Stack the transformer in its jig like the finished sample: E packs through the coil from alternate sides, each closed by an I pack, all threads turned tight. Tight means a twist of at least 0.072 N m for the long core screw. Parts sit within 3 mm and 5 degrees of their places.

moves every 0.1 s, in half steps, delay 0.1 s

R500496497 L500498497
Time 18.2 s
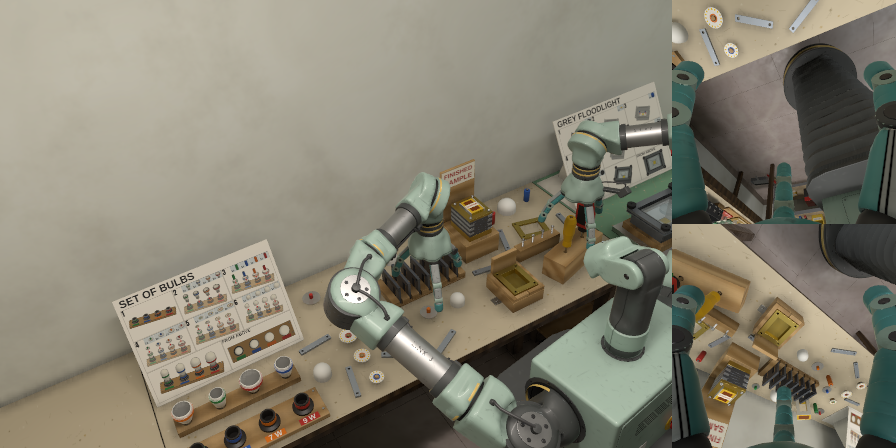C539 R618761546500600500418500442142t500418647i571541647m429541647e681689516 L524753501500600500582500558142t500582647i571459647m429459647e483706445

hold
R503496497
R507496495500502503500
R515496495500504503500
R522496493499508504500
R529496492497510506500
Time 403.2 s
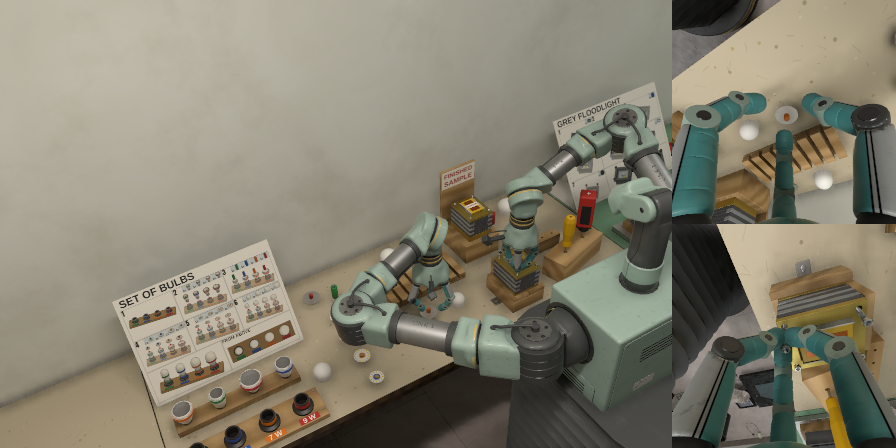C539 R586798551500600500533500594000t500494646i506504645m492504646e648713571 L526799527500600500410500456038t500527647i523486647m476487647e482750474

R503494500
R503492500
hold
R500494497
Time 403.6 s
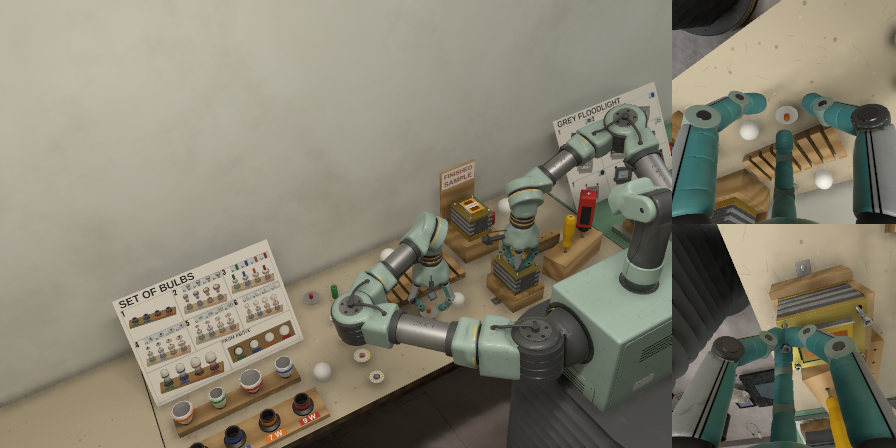C539 R586797551500600500533500594000t500494646i507504646m492504646e648712571 L526799527500600500410500456038t500527647i523487647m476487647e482750474

hold
R503498494
R506498497
R508498500
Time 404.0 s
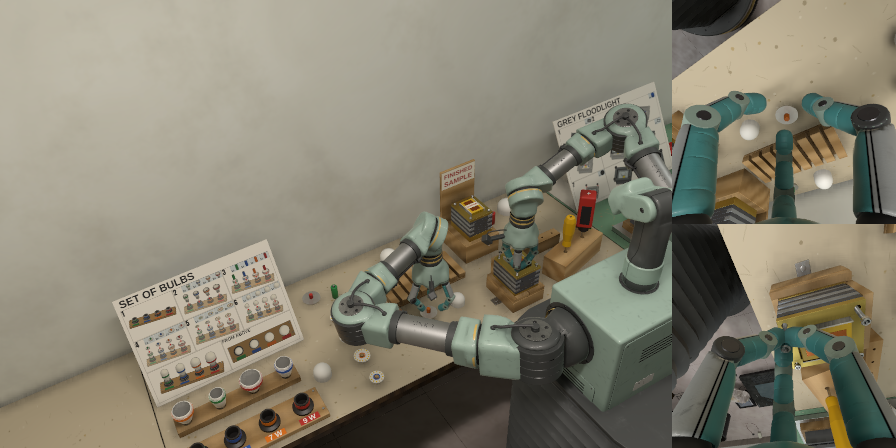C539 R586797551500600500533500594000t500494646i507504646m492504646e648712571 L526799527500600500410500456038t500527647i523486647m476487647e482750474

R507498504
R504498504
R500498503
R497498500
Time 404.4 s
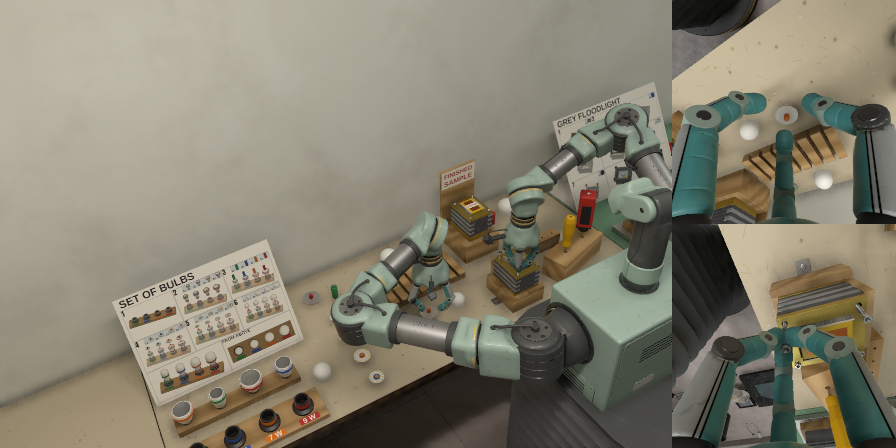C539 R586797551500600500533500595000t500494646i507504646m492504646e649712571 L526799527500600500410500456038t500527647i523486647m476487647e482750474

Rm510497495
R501498496
R504502496
R504506496
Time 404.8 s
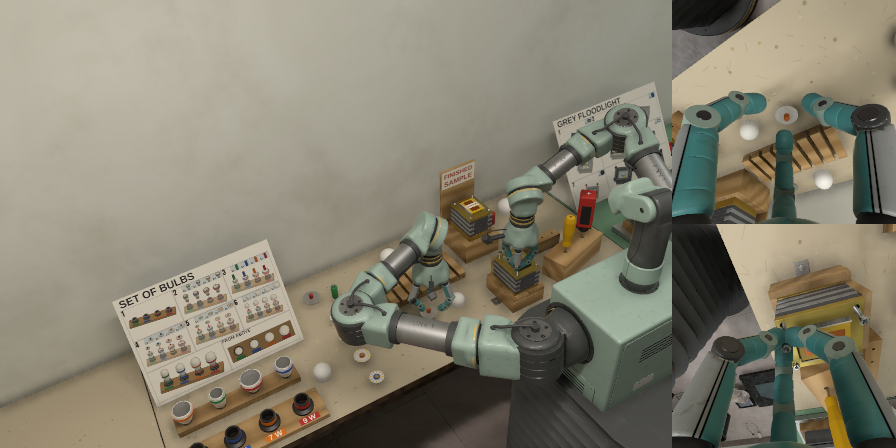C539 R586797551500600500533500594000t500494646i507504646m492504646e648712571 L526799527500600500410500456038t500527647i523486647m476487647e482750474

R504508498
R503510500
R501512499
R501512499
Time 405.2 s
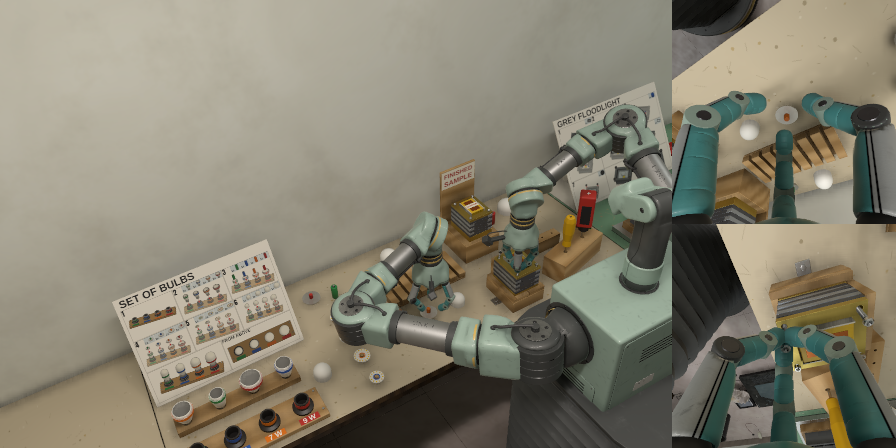C539 R586799551500600500533500595000t500494646i507504646m492504646e648713572 L526799527500600500410500456038t500527647i523486647m476487647e482750474

R501512499
R501512499
R504512498
R504510498
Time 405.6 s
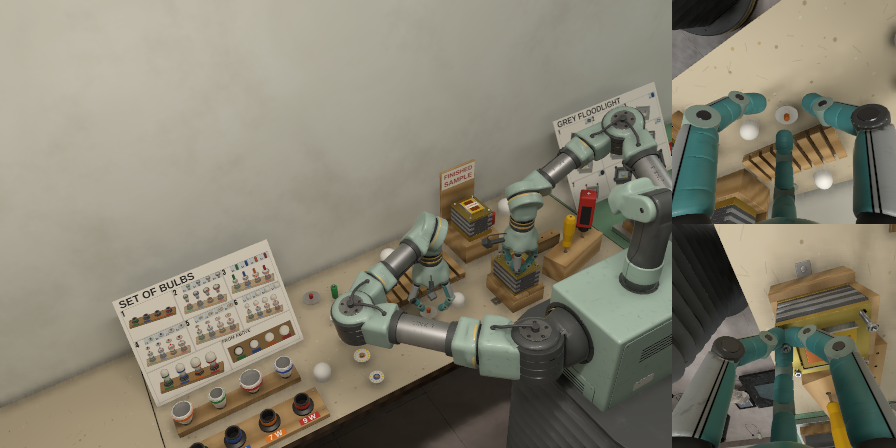C539 R586801551500600500533500594000t500494646i507504646m492504646e647715572 L526799527500600500410500456038t500527647i523486647m476487647e482750474

R504508498
hold
R501500499
hold
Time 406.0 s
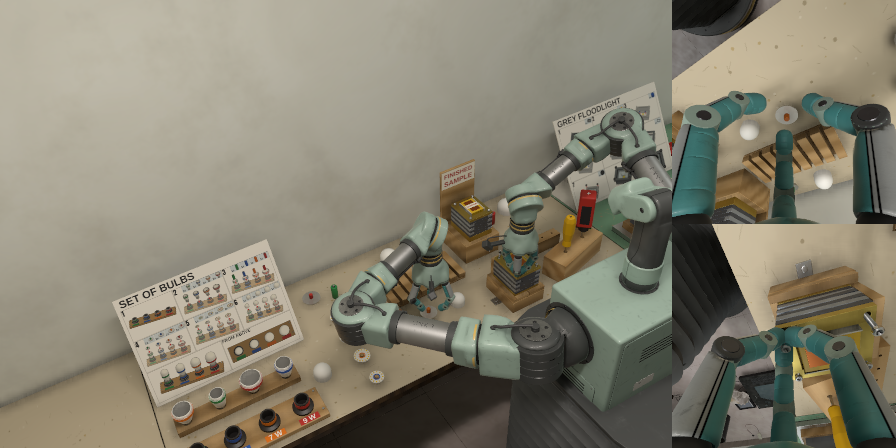C539 R586802551500600500533500594000t500494646i507504646m492504646e647716572 L526799527500600500410500456038t500527647i523486647m476487647e482750474

hold
Rt500502499i496498498m505498497
Rt500499500i499500500m501500500
Rt500498500i501501500m499501500
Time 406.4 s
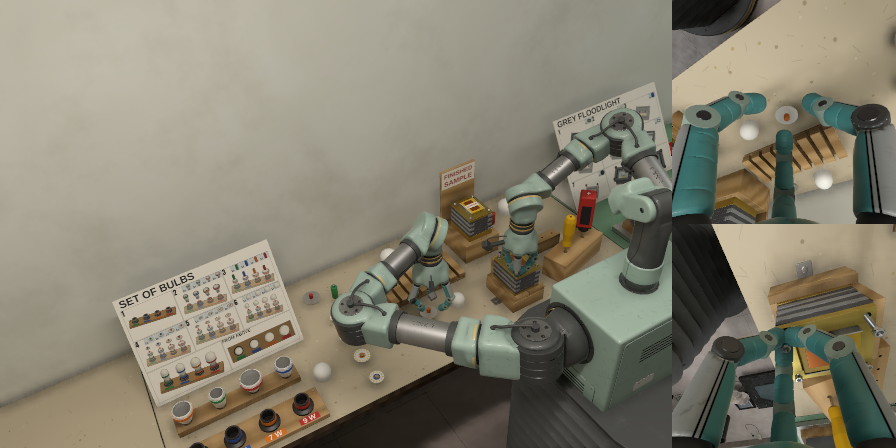C539 R586802551500600500533500594000t500494646i507504646m492504646e647716572 L526799527500600500410500456038t500527647i523486647m476487647e482750474

Rt500497500i502502500m498501500
Rt500496500i503502500m497502500
Rt500491500i507504500m493504500
Rt500491500i507504500
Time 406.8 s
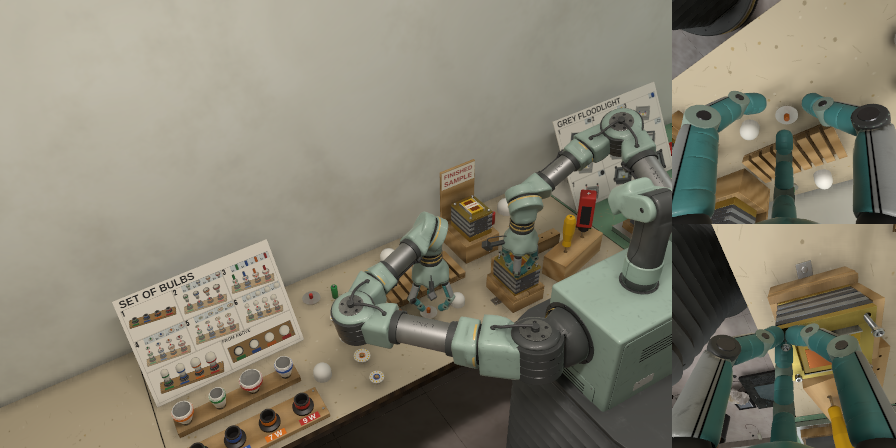C539 R586802551500600500533500594007t500489646i510506646m490506646e647716572 L526799527500600500410500456038t500527647i523486647m476487647e482750474

hold
hold
hold
hold
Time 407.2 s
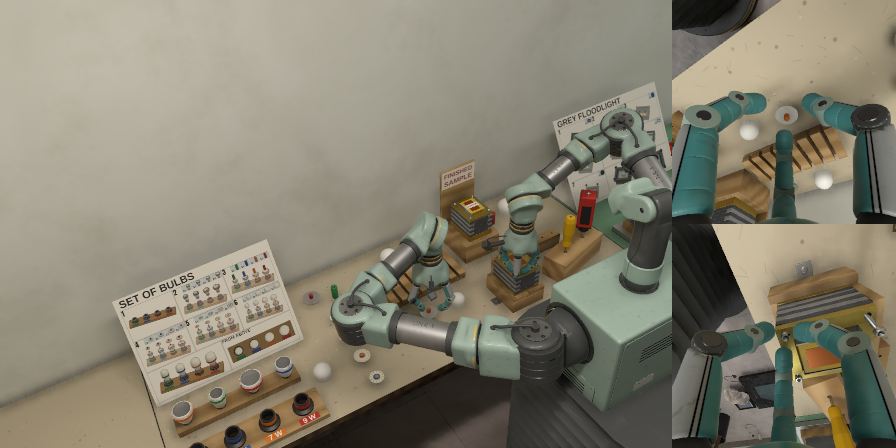C539 R586802551500600500533500594021t500481646i516510646m484509646e647716572 L526799527500600500410500456038t500527647i523486647m476487647e482750474

hold
R501492499
R501482499
R501472499
R504464498
R504468498
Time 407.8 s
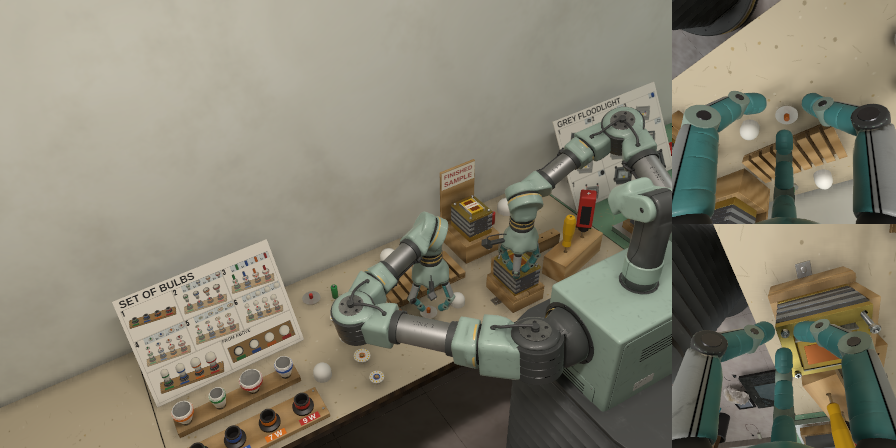C539 R586799551500600500533500595021t500481646i516510646m484509646e648714572 L526799527500600500410500456038t500527647i523486647m476487647e482750474

R504478498
hold
hold
R501496499
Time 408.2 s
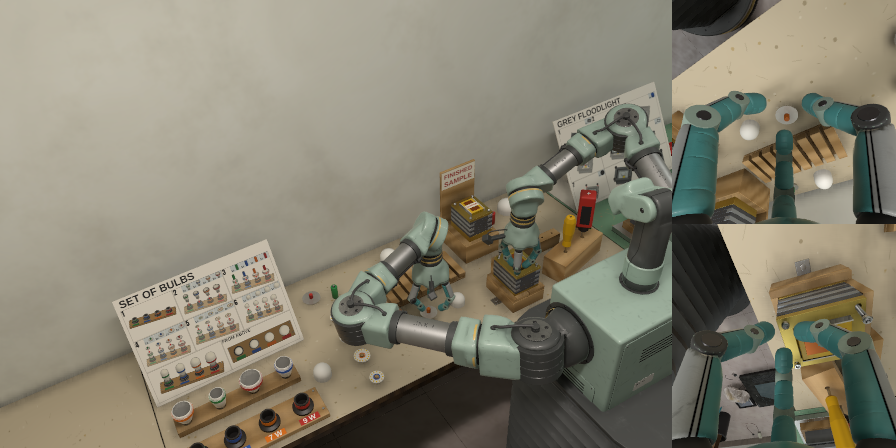C539 R586797551500600500533500594021t500481646i516510646m484509646e648712571 L526799527500600500410500456038t500527647i523487647m476487647e482750474

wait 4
R504498498
hold
hold
R503498500
R503498500
hold
hold
Li511494500
Li518490502
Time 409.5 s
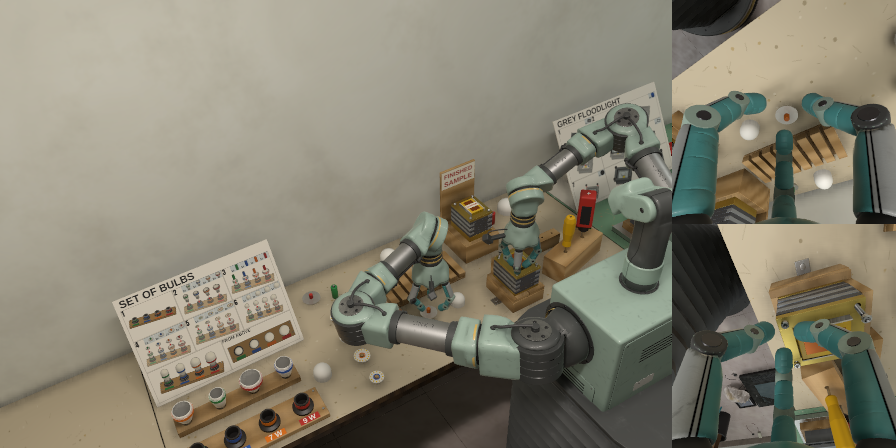C539 R586797551500600500533500594021t500481646i516510646m484509646e649712571 L526799527500600500410500456040t500527647i525486647m476487647e482750474

Li520488503
Li520488501
Li518489499
Li515491499
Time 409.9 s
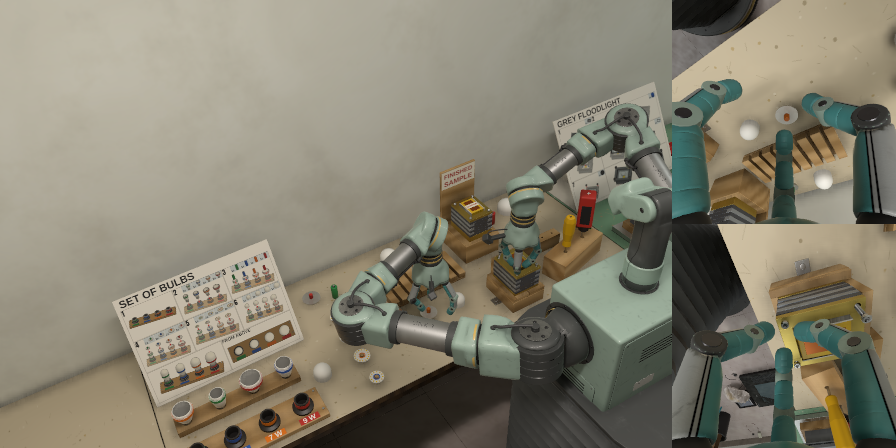C539 R586797551500600500533500594021t500481646i516510646m484509646e649712571 L526799527500600500410500456058t500527646i549471649m476487647e482750474

Li511494499
Li508496500
Li508496499
Li507496499
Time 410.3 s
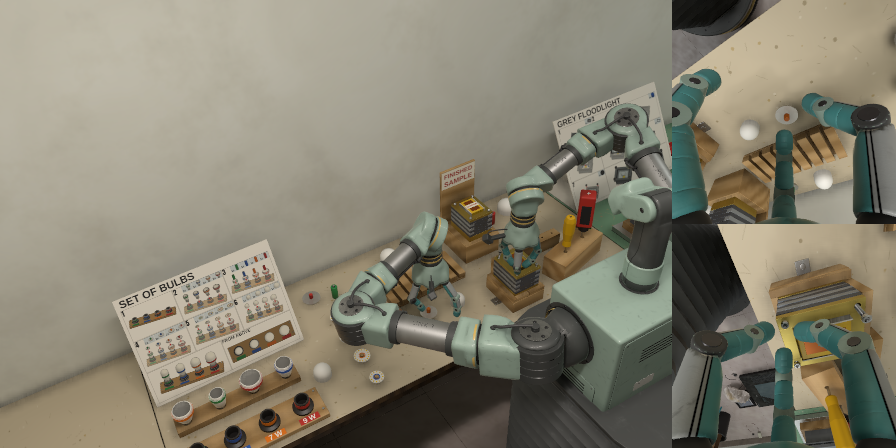C539 R586797551500600500533500594021t500481646i516510646m484509646e649712571 L526799527500600500410500456068t500527646i562464648m476487647e482750474

Li507496499
Li506496499
Li505497499
hold
R503496500t500495500i504502500m496503500 Li501500500
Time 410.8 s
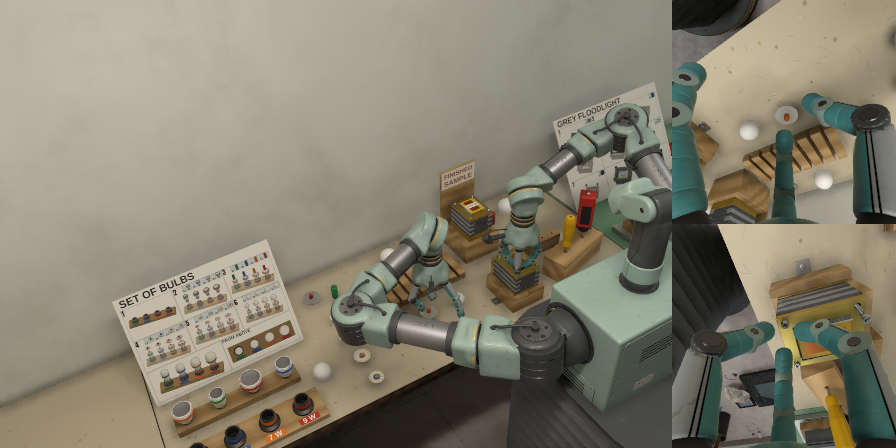C539 R586797551500600500533500594021t500481646i516510646m484509646e649712571 L526799527500600500410500456075t500527646i571459647m476487647e482750474

R503486500t500487500i511506500m488507500 L503498500
R506470500500502500500t500479500i518510500m482511500 L509498505503506500500
R516440509500510500500t500480500i518510500m482510500 L528498520506520500500
R532412521500524500500 L551496539513538498500
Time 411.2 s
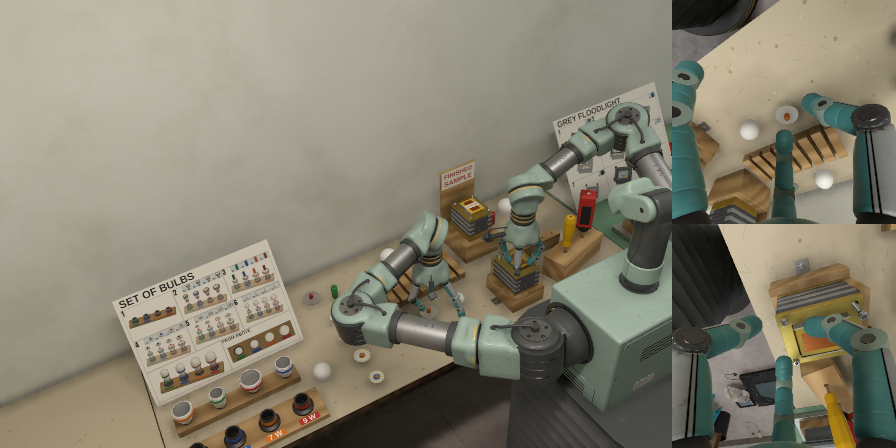C539 R586793552500600500534500594058t500462646i531518646m468518647e650710571 L527799528500600501409501458075t500527646i571459647m476487647e482750474

R563392547500548500500i507504500 L581496566520560496500
R594388572500572500500 L604496587525580493500
R619406592500592500500m499501500 L622498603529594489500
R633430603500604500500 L631498612530602484500
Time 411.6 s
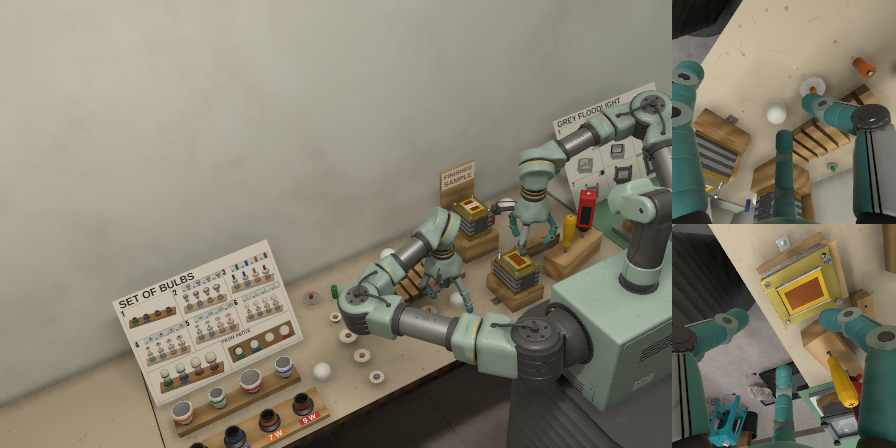C539 R597778561500600500560500580071t500456646i538522646m462522646e666702568 L540799540505599511400506493075t500527646i571459647m476487647e488751485

R639458608500610500500 L631500612529602480500
R641476610500612500500e631512479 L624506608526598478500
R642490611500612500500e621520478 L602526590520582478500
R641494610501612499500 L578550569515564481500
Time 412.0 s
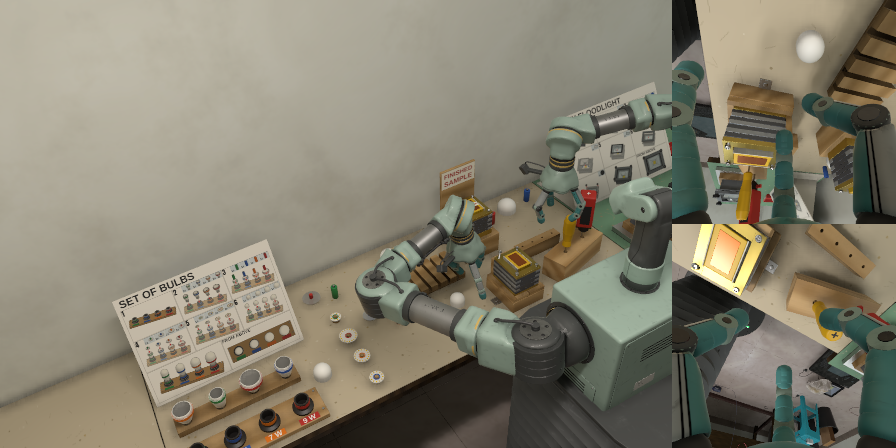C539 R621773580499600500596501527071t500456646i538522646m462522646e687703565 L561801558525596516414515548075t500527646i571459647m476487647e497756498

R636498606501608499500 L547576540509540487500
R629500599501602499500 L525592520
R604508579501584499500 L509586505
R576516559501562499500 L501568499
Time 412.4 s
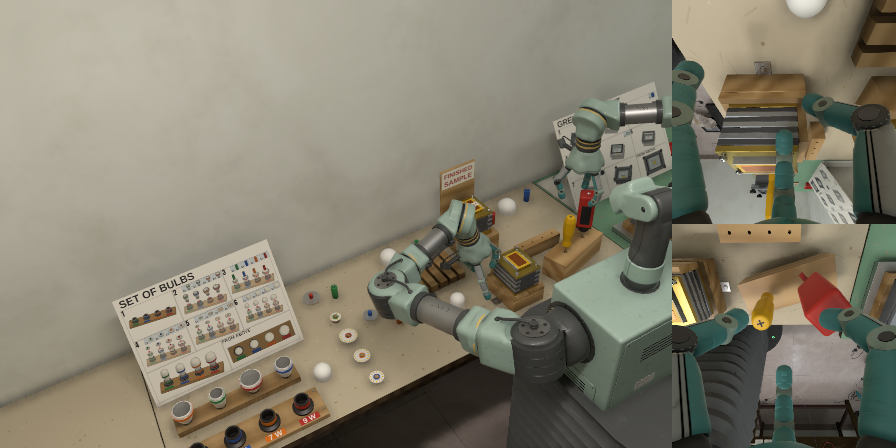C539 R638773593499600500598501480072t500456646i538522646m462522646e701708562 L566813562531594514421517559075t500527646i571459647m477487647e502764500

R545516533501538499500 L500540497
L500520497
hold
hold
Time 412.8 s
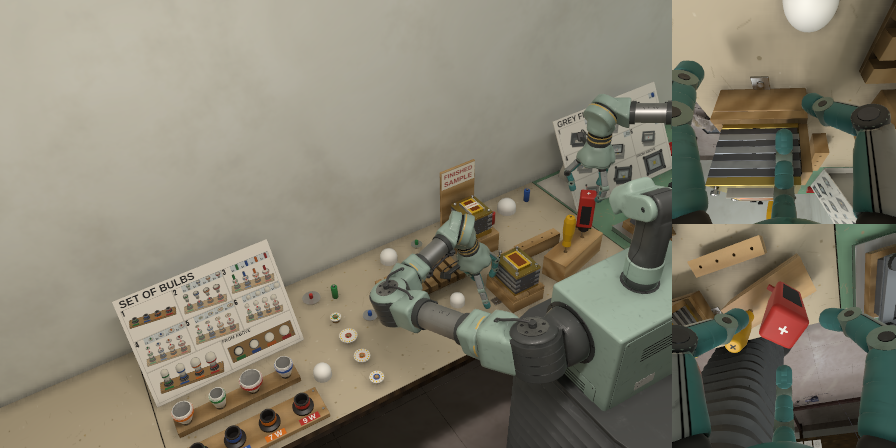C539 R644775598500600500593500464072t500456646i538522646m462522646e704710561 L566818562531594515421517559074t500527646i571459647m478487647e502768499

hold
L500498497
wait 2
R497496497
R496496496
hold
Lm499499500
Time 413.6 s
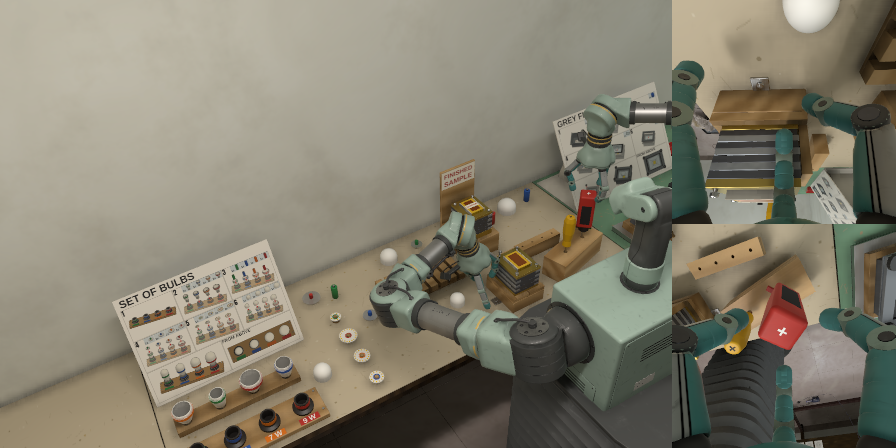C539 R644775598500600500593500464072t500456646i538522646m462522646e704710561 L566818562531594515421517559074t500527646i571459647m478487647e502768499

R498496496
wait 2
L484498491500500503500
L468500482497500506500
L446502473494498513500
L436506466490496520500
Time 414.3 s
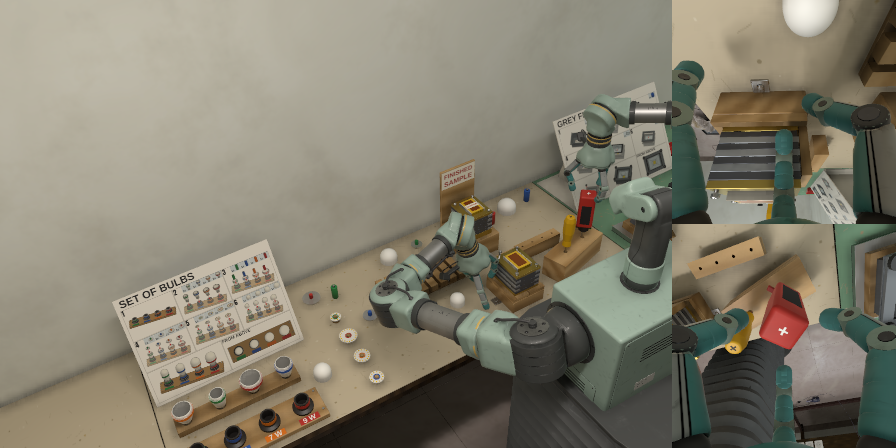C539 R644775598500600500593500464072t500456646i538522646m462522646e704710561 L563818560529595514421515559075t500527646i571459647m477487647e501767498

L439506469490496520500
L454504474491496516500
L472502483493498510500
L487498491
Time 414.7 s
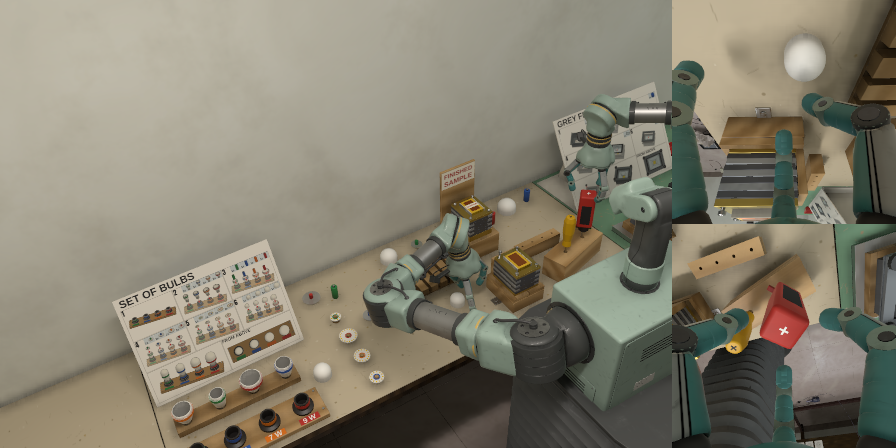C539 R643775598500600500593500464072t500456646i538522646m462522646e704710561 L554820556520597510418511557075t500527646i571459647m477487647e498763496

L494498495
hold
hold
hold
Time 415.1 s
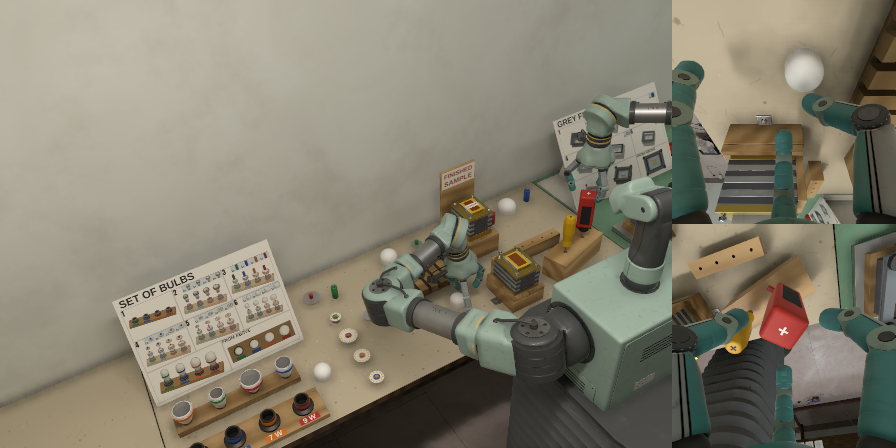C539 R643775598500600500593500464072t500456646i538522646m462522646e704710561 L554820556519598509418510557075t500527646i571459647m477487647e498763496

hold
hold
L498498496
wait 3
Lm489494500
Lm482489503
Lm480488503
Lm480488501
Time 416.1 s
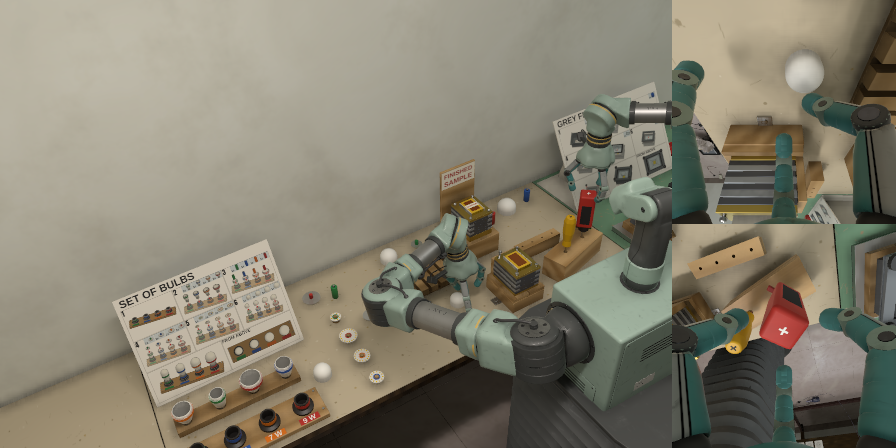C539 R643775598500600500593500464072t500456646i538522646m462522646e704710561 L554820556519598509418510557084t500527646i571459647m465480648e498763496

Lm481489499
Lm484491499
Lm489494499
Lm491495499
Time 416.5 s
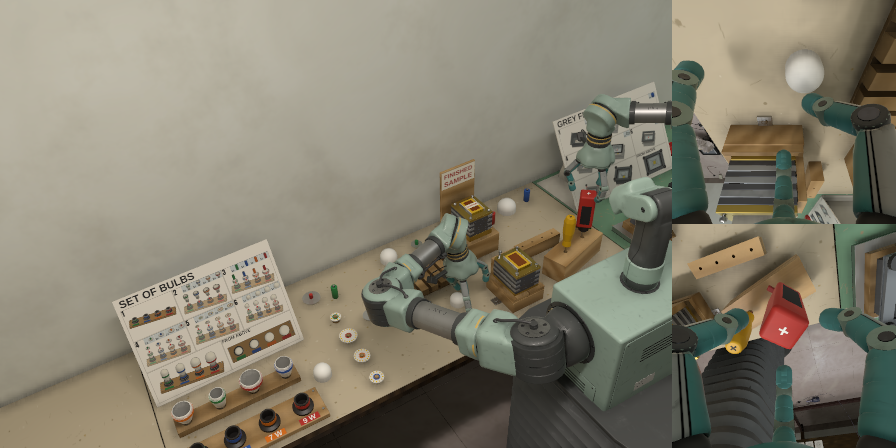C539 R643775598500600500593500464072t500456646i538522646m462522646e704710561 L554820556519598509418510557102t500527646i571459647m442466649e498763496

Lm492496499
Lm493496499
Lm493496499
Lm494497499
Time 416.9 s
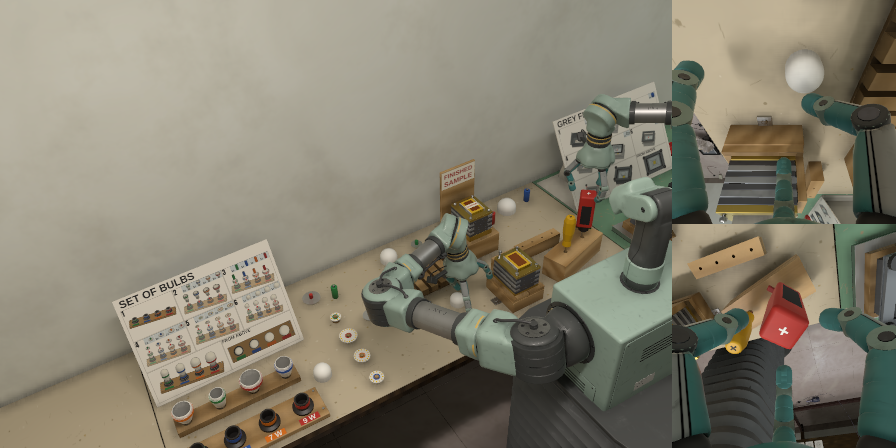C539 R643775598500600500593500464072t500456646i538522646m462522646e704710561 L554820556519598509418510557108t500527646i571459647m434462648e498763496

Lm496498499
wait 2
L503498500
L507500501
L512500505
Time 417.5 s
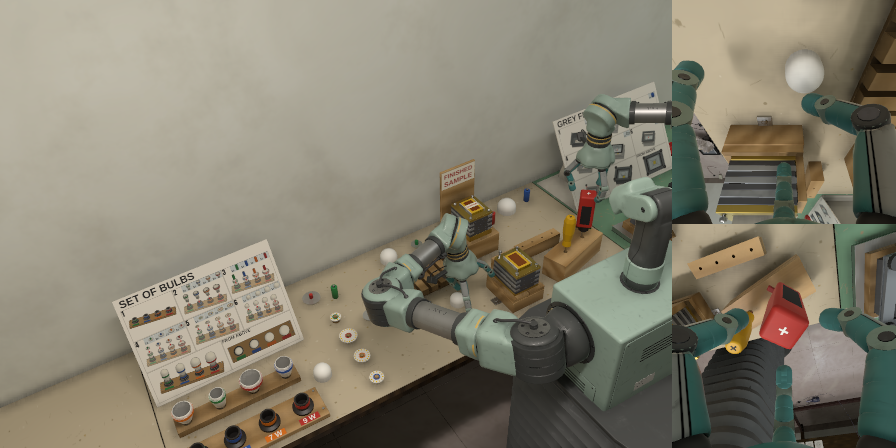C539 R643775598500600500593500464072t500456646i538522646m462522646e704710561 L554820556519598509418510557112t500527646i571459647m429459647e498763496

L514502505
L513500504
L511500502
L507498501
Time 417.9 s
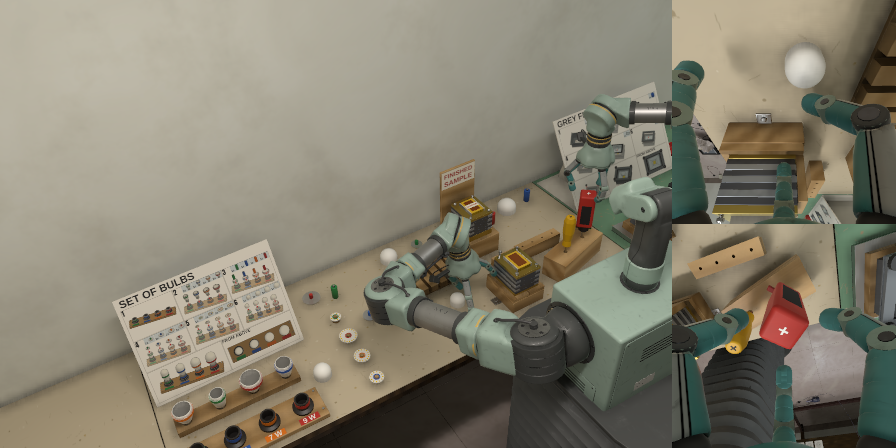C539 R643775598500600500593500464072t500456646i538522646m462522646e704710561 L556820557519598509418511557112t500527646i571459647m429459647e499763498

hold
Lm498498499
Lm496497498
Lm494496498
Lm493496497
Lm491495496
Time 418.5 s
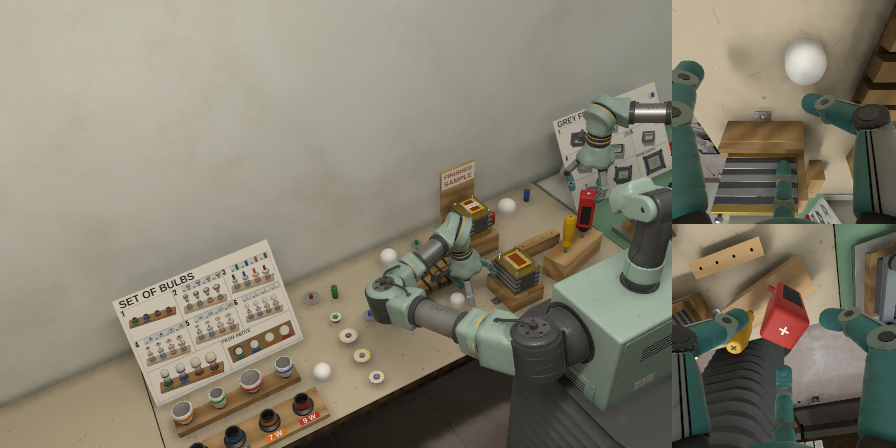C539 R643775598500600500593500464072t500456646i538522646m462522646e704710561 L556820557519598509418511557110t500527646i571459647m431460648e500763498

Lm490495494
Lm489494493
hold
Lm488494492
Lm488494493
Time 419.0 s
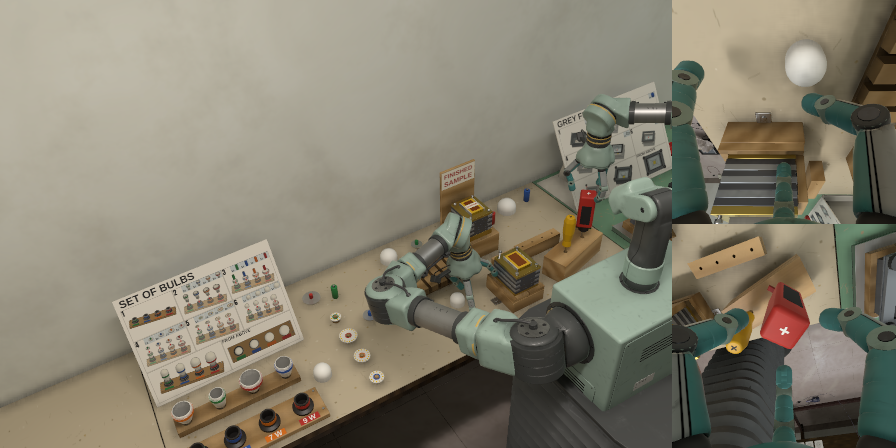C539 R643775598500600500593500464072t500456646i538522646m462522646e704710561 L556821557519598509418510556112t500527646i571459647m429459645e500763498

Lm487494494
L504494501m492497497
Lm496498499
L507494501m496498499
L507496501m497498500
hold
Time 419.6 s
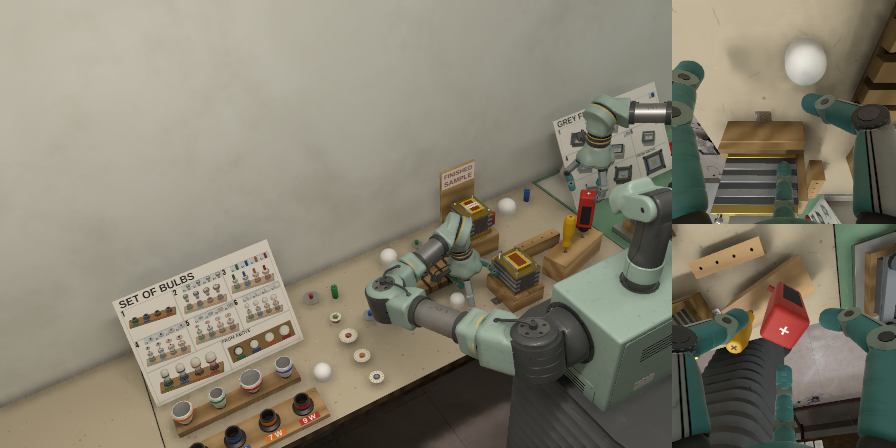C539 R643775598500600500593500464072t500456646i538522646m462522646e704710561 L556820557519598509418511557110t500527646i571459647m431460648e500763498

Lm494497497
Lm492495495
Lm491495494
Lm491495494
Lm490494493
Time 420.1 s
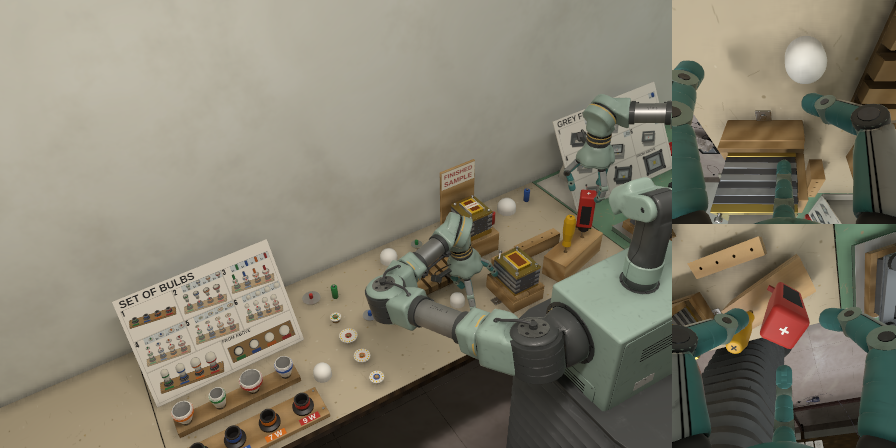C539 R643775598500600500593500464072t500456646i538522646m462522646e704710561 L557820557519598509418511557110t500527646i571459647m431460647e500763498

Lm487493492
Lm486492493
Lm490494496
Lm494497499
Lm496498499
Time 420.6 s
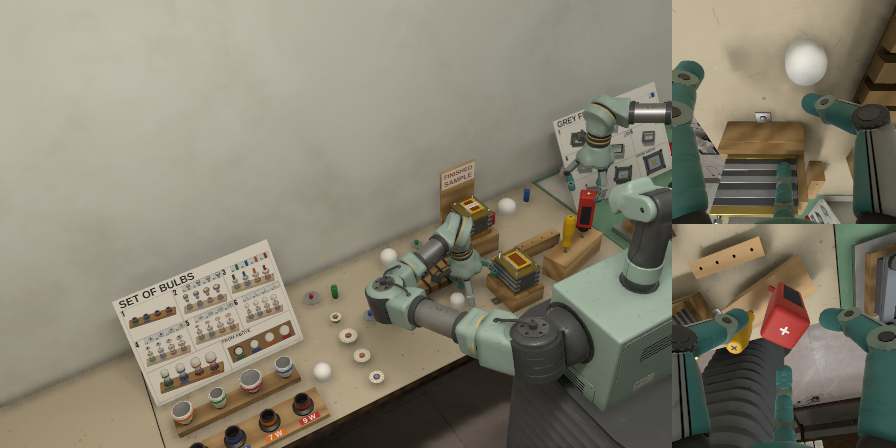C539 R643775598500600500593500465072t500456646i538522646m462522646e704710561 L556821557519598509418511556111t500527646i571459647m430459646e500763498

Lm497498500
Lm495497498
L506498500m493495497
L506498500m490494495
L507498501m488493493
L509498502m486492492
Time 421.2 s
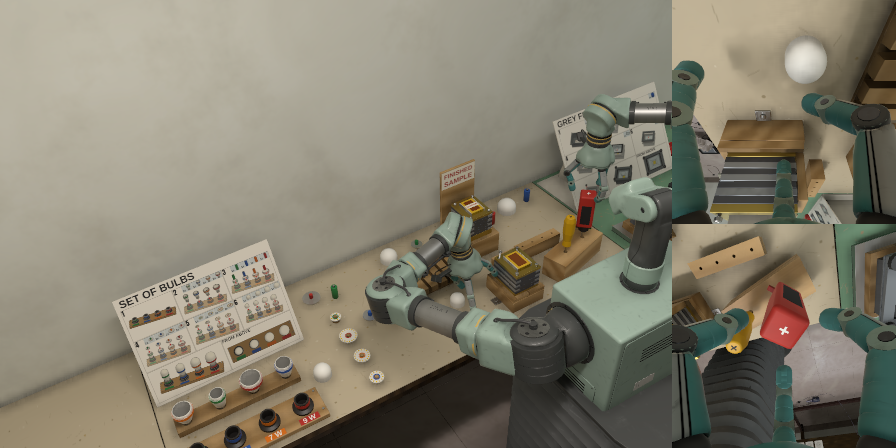C539 R643775598500600500593500464072t500456646i538522646m462522646e704710561 L557820557519598509418511556110t500527646i571459647m432460648e500763498

Lm488493492
L511498502m487493492
Lm486493491
Lm483492491
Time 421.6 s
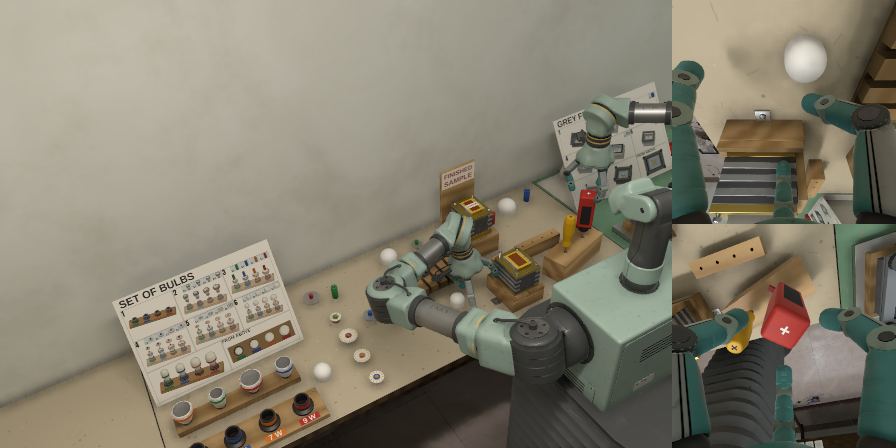C539 R643775598500600500593500464072t500456646i538522646m462522646e704710561 L557820558519598509418511556110t500527646i571459647m432460647e500763499

Lm485493493
Lm488495495
Lm490497496
Lm491497497
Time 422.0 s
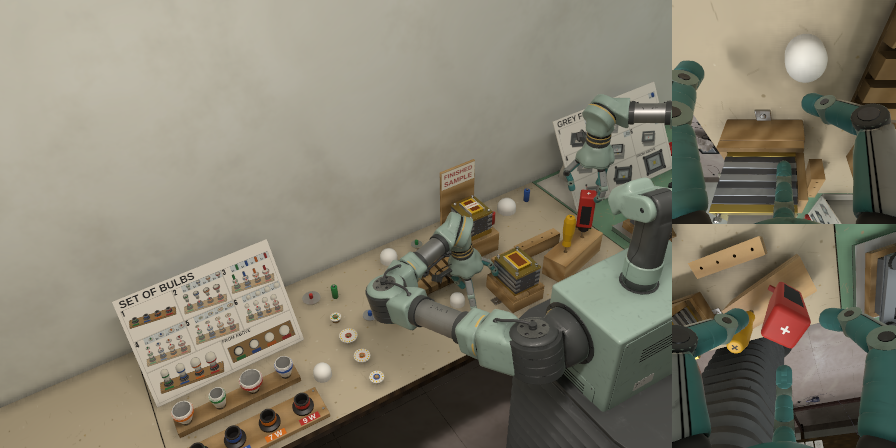C539 R643775598500600500593500464072t500456646i538522646m462522646e704710561 L557820558519598509418511557109t500527646i571459647m432461647e500764499

Lm493498498
Lm493498498
Lm492496497
Lm490494496
Lm488492495
L504498498m486491493
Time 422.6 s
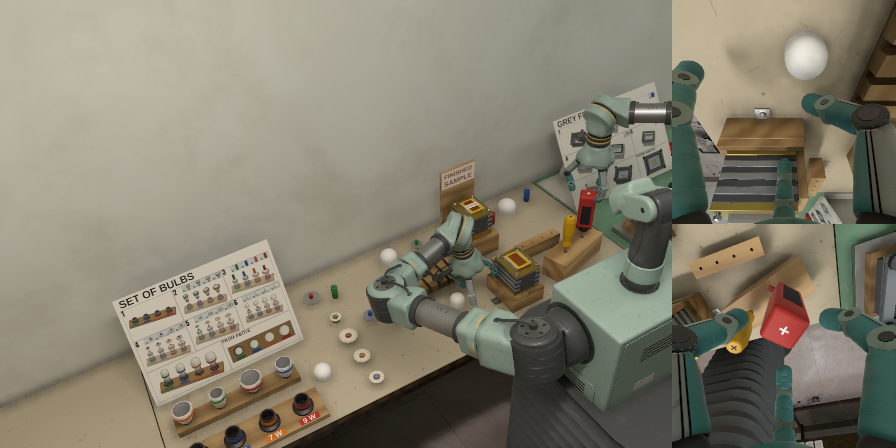C539 R643775598500600500593500464072t500456646i538522646m462522646e704710561 L558820558519598509418511557108t500527646i571459647m433462649e501764499

L498498496m482488489
L490498491m483489490
L475492486m483489490
L459480476m482489489
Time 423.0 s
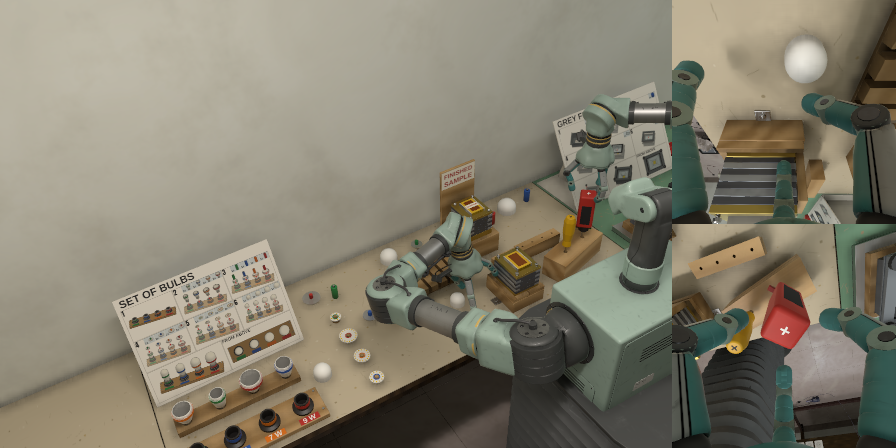C539 R643775598500600500593500464072t500456646i538522646m462522646e704710561 L556820557519598509418511556113t500527646i571459647m427458646e500763498

L440458467
L423436460m494497496
L410418453m502501501
L406410452
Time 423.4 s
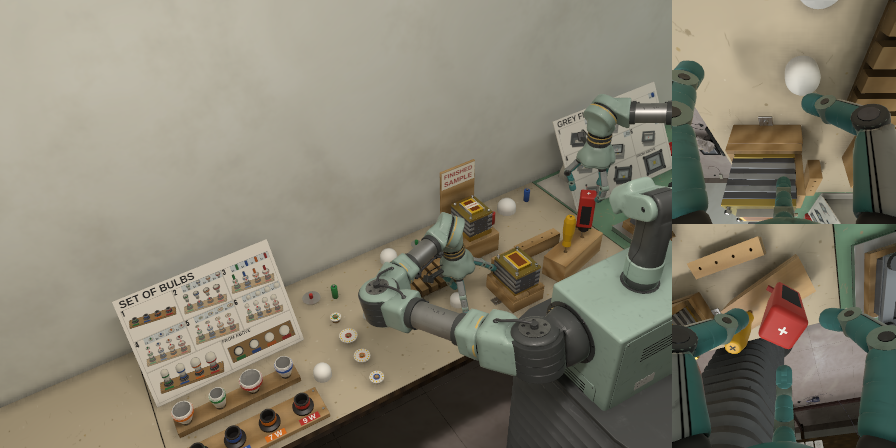C539 R644775598500600500593500464072t500456646i538522646m462522646e704710561 L548815553519598509418510557123t500527646i571459647m415450638e492758491

L409408452
L414412454
L430428464
L448446471
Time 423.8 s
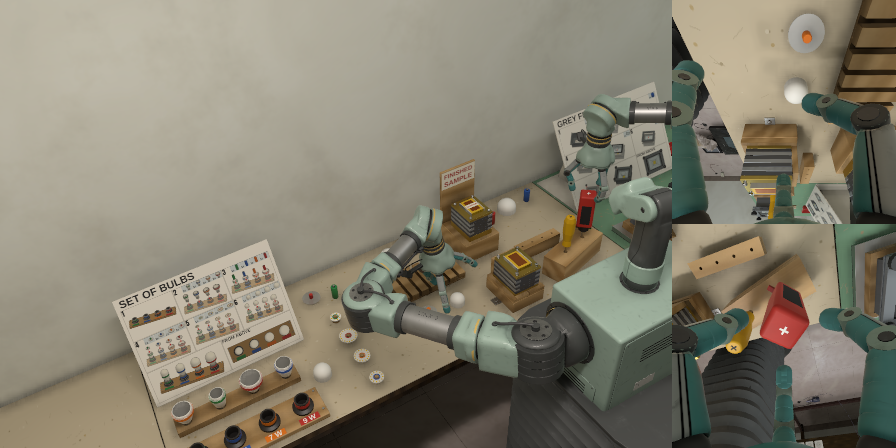C539 R643775598500600500593500464072t500456646i538522646m462522646e704710561 L534802546519598509418510557121t500527646i571459647m417452640e485749480

L469468483
hold
L494492495
hold
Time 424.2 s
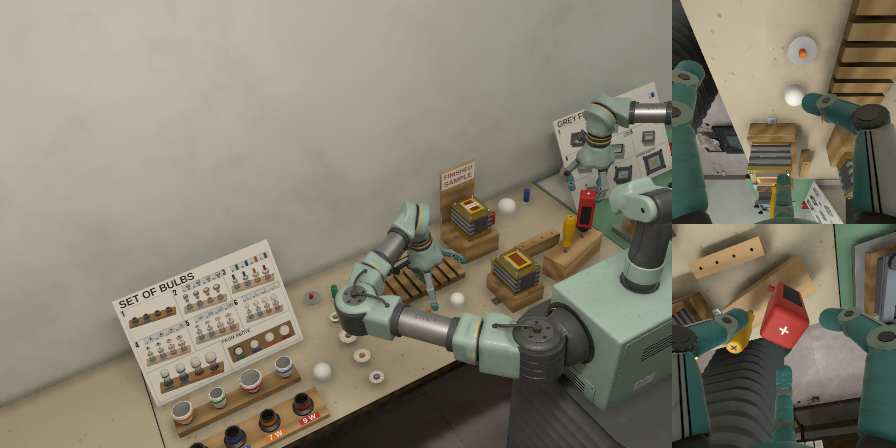C539 R643775598500600500593500464072t500456646i538522646m462522646e704710561 L529797544519598509418511557121t500527646i571459647m417452640e483747477

hold
hold
R500512497500498500500
R501530499500494500500
R500552500
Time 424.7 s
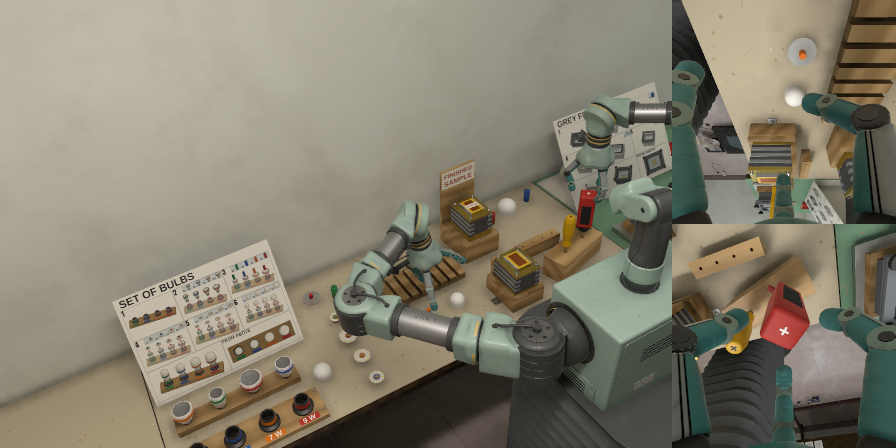C539 R643777598500600500594500465072t500456646i538522646m462522646e704710562 L529796544519598509418510557121t500527646i571459647m417452640e483747477

R501570499
R500580497
R500582497
R500574497
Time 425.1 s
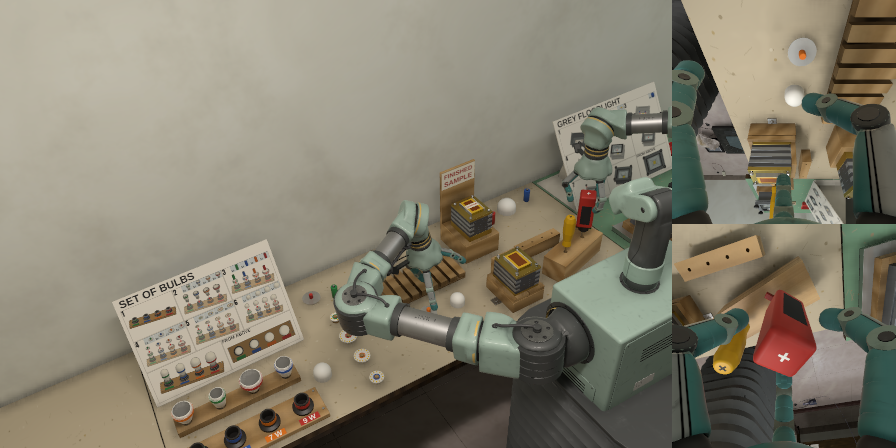C539 R643788598500600500594500467072t500456646i538522646m462522646e704716564 L529796544519598509418510557121t500527646i571459647m417452640e483747477

R500562497e496544516
R500540497
R500522497
hold
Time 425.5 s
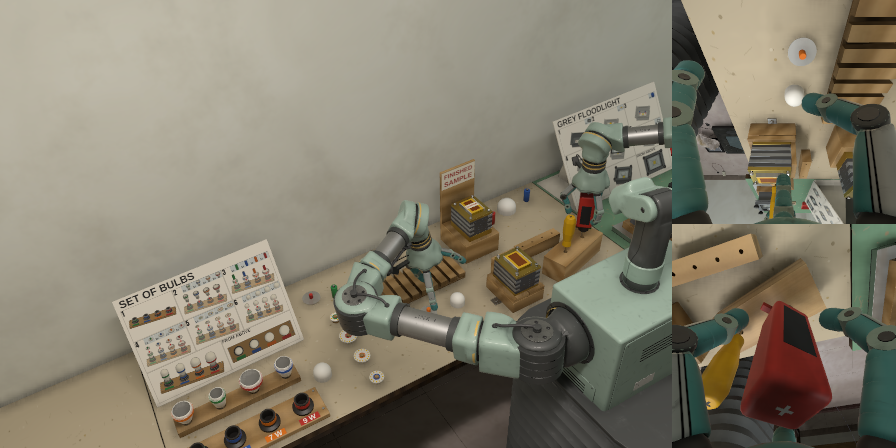C539 R643796598500600500594500467072t500456646i538522646m462522646e704721565 L529797544519598509418510557121t500527646i571459647m417452640e483747477

hold
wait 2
Rt500508500i493496500m507496500
Rt500512500i490494500m510494500
Rt500512500i490494500m510494500
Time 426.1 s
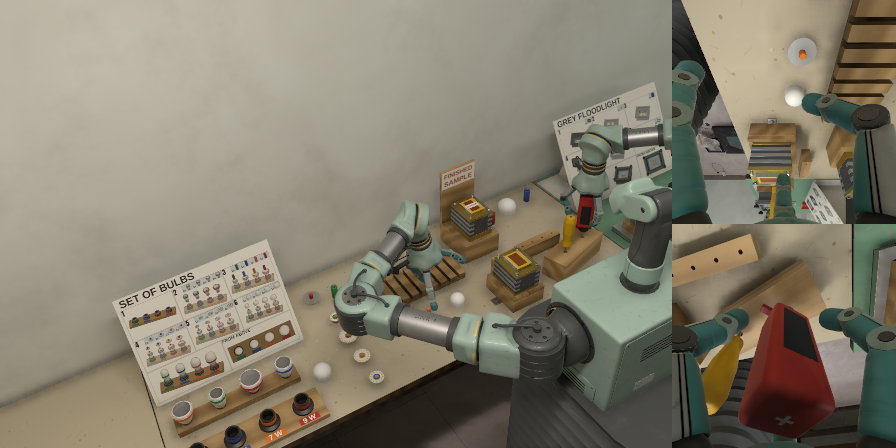C539 R643797598500600500594500467065t500460646i535520647m465520647e704722565 L529796544519598509418510557121t500527646i571459647m417452640e483747477

Rt500512500i490494500m510494500
Rt500512500i490494500m510494500
Rt500502500i499500500m501499500
Rt500503498i492496496m509495496
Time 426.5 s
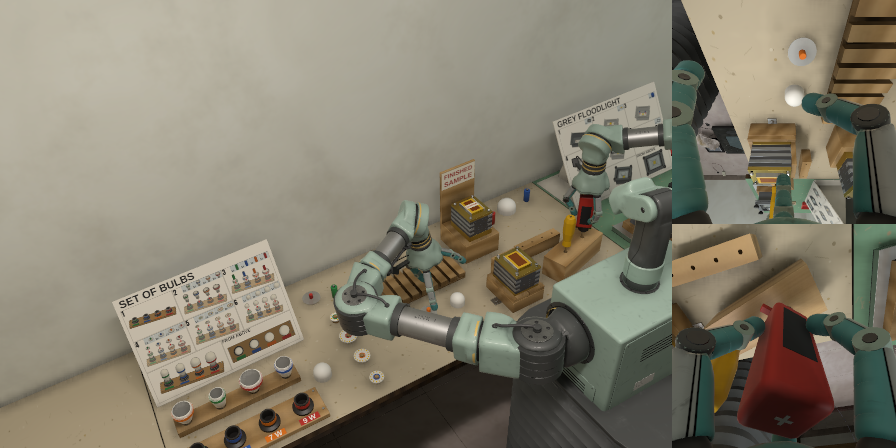C539 R643797598500600500594500467044t500473647i527515648m473515648e704722565 L529796544519598509418510557121t500527646i571459647m417452640e483747477

Rt500511494i482490491m519490491
Rt500518491i474485486m526486486
Ri475487488
Rt500516493
